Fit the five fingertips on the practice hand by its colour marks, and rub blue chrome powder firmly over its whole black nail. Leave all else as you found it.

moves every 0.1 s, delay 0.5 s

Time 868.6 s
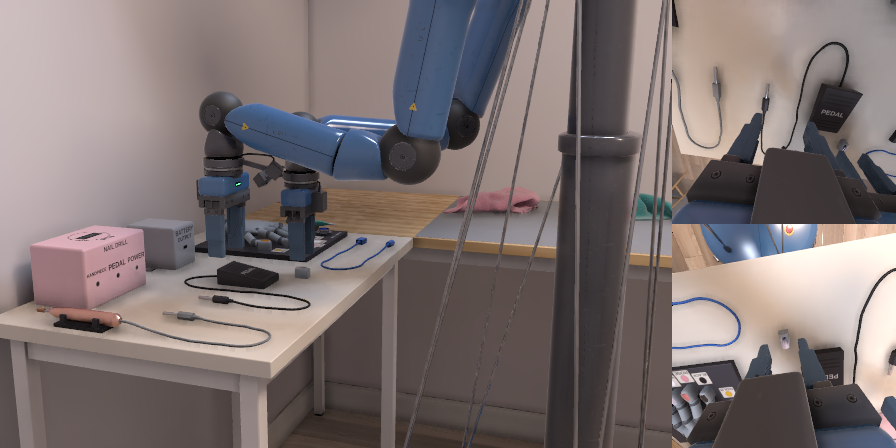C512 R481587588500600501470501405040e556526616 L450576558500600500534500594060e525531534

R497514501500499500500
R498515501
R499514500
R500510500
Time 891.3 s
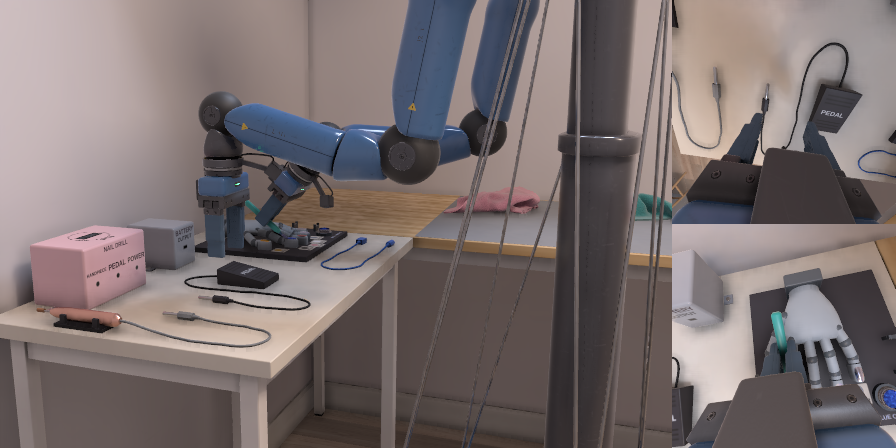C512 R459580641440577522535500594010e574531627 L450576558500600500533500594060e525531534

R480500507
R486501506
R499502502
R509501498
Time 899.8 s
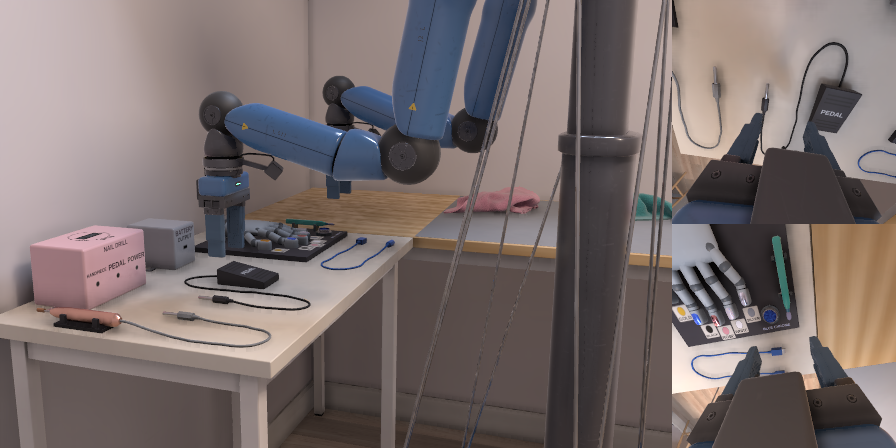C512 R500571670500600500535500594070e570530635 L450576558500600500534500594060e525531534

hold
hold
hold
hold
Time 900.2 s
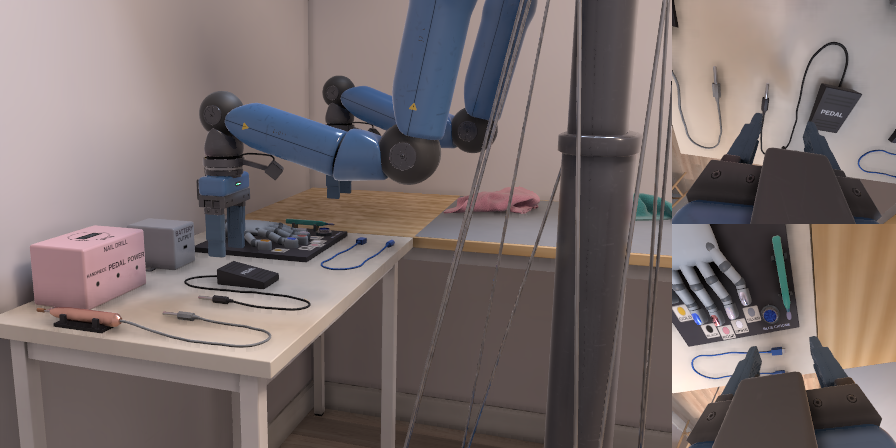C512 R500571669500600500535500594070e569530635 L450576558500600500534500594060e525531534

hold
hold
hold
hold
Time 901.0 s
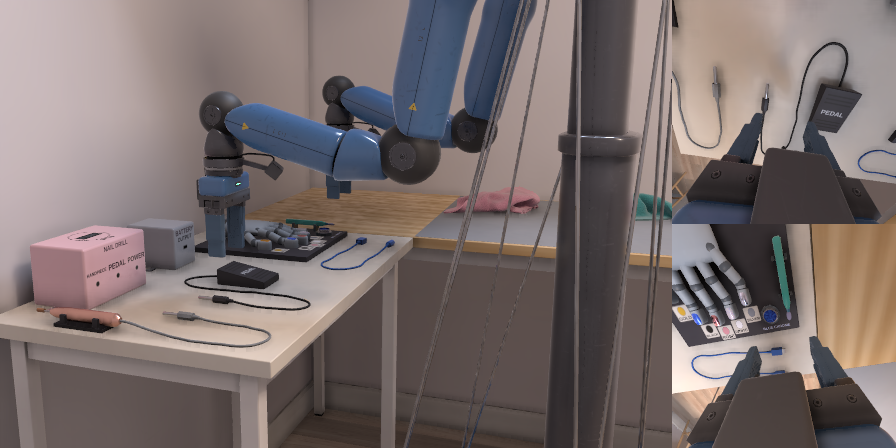C512 R500571670500600500535500594070e569530635 L450576558500600500534500594060e525531534

done
